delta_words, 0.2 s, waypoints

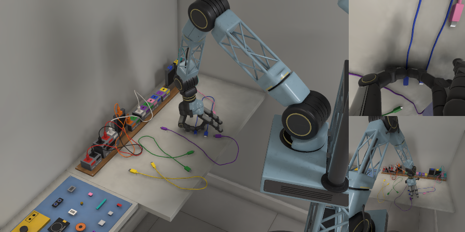R 76 1465 1785, 16 99 -4, 99 -17 -3, 0, tips 0 -11 157, 30 116 164, 0 8 160, -30 115 164. Base. Camera 2290, -1 61 79, 100 2 0

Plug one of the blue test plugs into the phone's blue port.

R right 1 up 5 tipaway 0 open 1t500514491i500492505m500476483r500492505 B500500500
